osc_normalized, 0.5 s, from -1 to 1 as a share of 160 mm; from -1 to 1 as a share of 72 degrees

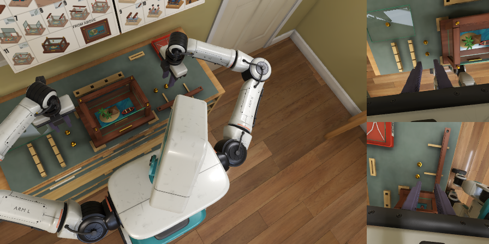R 448 -225 195, 1 0 -100, -100 -7 -1, 36. L 414 226 216, 0 0 -100, 8 -100 0, 32. Base. Camera -20 146 1237, 24 -30 -92, -45 -87 17

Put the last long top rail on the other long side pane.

[-0.222, -0.563, -0.189, 0.000, 0.000, 0.000, 0.44, 0.000, 0.000, 0.000, 0.000, 0.000, 0.000, 0.50, 0.000, 0.000, 0.000]
